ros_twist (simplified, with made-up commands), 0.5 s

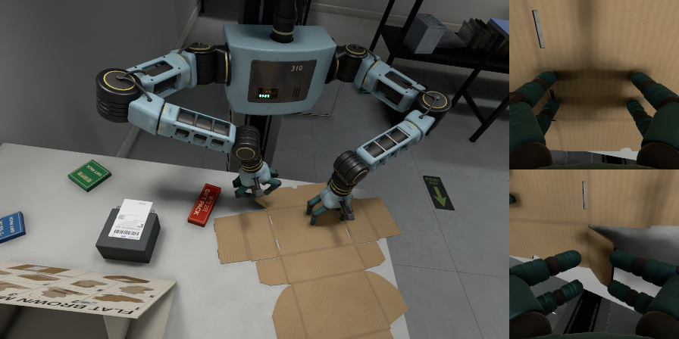R 350 -93 56, 0 27 -96, 1 -96 -27, 25, tips 19 -19 109, 19 22 108, -19 22 108, -19 -20 109. L 432 106 16, 1 0 -100, 1 -100 0, 83, tips 19 49 131, 19 -50 131, -19 -51 131, -19 49 131. Base. Camera 854 -293 770, -62 21 -75, 20 97 11

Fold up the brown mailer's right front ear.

right_twist: {linear: {x: -0.004, y: 0.121, z: -0.017}, angular: {x: 0.00, y: 0.00, z: 0.00}}
right_gripper: {position: 0.019}
right_thumb: {thumb_x: 0.000, thumb_y: 0.000, thumb_z: 0.000}
right_index: {index_x: 0.000, index_y: -0.001, index_z: 0.002}
right_middle: {middle_x: 0.000, middle_y: -0.001, middle_z: 0.002}
right_ring: {ring_x: 0.000, ring_y: 0.000, ring_z: 0.000}
left_twist: {linear: {x: 0.000, y: 0.002, z: 0.000}, angular: {x: 0.00, y: 0.00, z: 0.00}}
left_gripper: {position: 0.086}
left_thumb: {thumb_x: 0.000, thumb_y: 0.002, thumb_z: 0.000}
left_index: {index_x: 0.000, index_y: 0.000, index_z: 0.000}
left_middle: {middle_x: 0.000, middle_y: 0.000, middle_z: 0.000}
left_ring: {ring_x: 0.000, ring_y: 0.003, ring_z: 0.001}
cmd_vel: {linear: {x: 0.000, y: 0.000}, angular: {z: 0.000}}
